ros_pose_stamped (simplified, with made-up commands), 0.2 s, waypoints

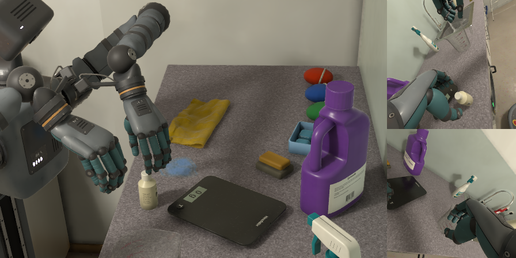R 400 -167 219, 11 1 -99, 99 9 11, 20, tips 15 29 124, 21 64 125, 4 65 125, -13 65 121, -28 67 110. L 347 45 122, -1 0 -100, -82 58 1, 65, tips 15 -7 124, 21 -87 125, 4 -87 126, -13 -87 122, -27 -88 110. Camera 994 -954 879, -40 77 -50, 90 44 -5
right_pose: {position: {x: 0.4001, y: -0.1672, z: 0.2191}, orientation: {x: 0.674, y: 0.737, z: 0.039, w: 0.038}}
right_gripper: {position: 0.0204}
right_thumb: {thumb_x: 0.0152, thumb_y: 0.0292, thumb_z: 0.1242}
right_index: {index_x: 0.0211, index_y: 0.0644, index_z: 0.1253}
right_middle: {middle_x: 0.0039, middle_y: 0.0647, middle_z: 0.1255}
right_ring: {ring_x: -0.0126, ring_y: 0.0650, ring_z: 0.1213}
right_little: {little_x: -0.0279, little_y: 0.0666, little_z: 0.1095}
left_pose: {position: {x: 0.3473, y: 0.0452, z: 0.1219}, orientation: {x: 0.461, y: -0.888, z: -0.004, w: 0.002}}
left_gripper: {position: 0.0647}
left_thumb: {thumb_x: 0.0152, thumb_y: -0.0070, thumb_z: 0.1241}
left_index: {index_x: 0.0213, index_y: -0.0867, index_z: 0.1253}
left_middle: {middle_x: 0.0039, middle_y: -0.0868, middle_z: 0.1255}
left_ring: {ring_x: -0.0128, ring_y: -0.0874, ring_z: 0.1217}
left_little: {little_x: -0.0268, little_y: -0.0877, little_z: 0.1096}

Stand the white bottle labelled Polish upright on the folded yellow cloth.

right_pose: {position: {x: 0.4000, y: -0.1670, z: 0.2193}, orientation: {x: 0.674, y: 0.737, z: 0.038, w: 0.038}}
right_gripper: {position: 0.0206}
right_thumb: {thumb_x: 0.0153, thumb_y: 0.0290, thumb_z: 0.1244}
right_index: {index_x: 0.0213, index_y: 0.0649, index_z: 0.1254}
right_middle: {middle_x: 0.0038, middle_y: 0.0652, middle_z: 0.1254}
right_ring: {ring_x: -0.0126, ring_y: 0.0646, ring_z: 0.1213}
right_little: {little_x: -0.0279, little_y: 0.0667, little_z: 0.1095}
left_pose: {position: {x: 0.3493, y: 0.0390, z: 0.1231}, orientation: {x: 0.461, y: -0.887, z: 0.001, w: 0.001}}
left_thumb: {thumb_x: 0.0152, thumb_y: -0.0072, thumb_z: 0.1241}
left_index: {index_x: 0.0212, index_y: -0.0868, index_z: 0.1253}
left_middle: {middle_x: 0.0039, middle_y: -0.0869, middle_z: 0.1256}
left_ring: {ring_x: -0.0124, ring_y: -0.0870, ring_z: 0.1217}
left_little: {little_x: -0.0271, little_y: -0.0896, little_z: 0.1095}
